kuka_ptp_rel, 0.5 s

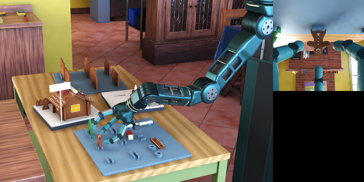R joints 17 37 67 -36 -77 -42, 692 -256 72, 76 -26 -59, 56 72 40, 64, tips 0 -40 153, 35 20 152, -35 20 153. Torso joints 602. Base. Camera 1558 826 783, -65 -67 -36, -72 69 2

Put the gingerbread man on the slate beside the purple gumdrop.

PTP_REL {A1 0.09, A2 2.38, A3 -6.35, A4 -0.59, A5 3.27, A6 2.36}
GRIP(63.8)
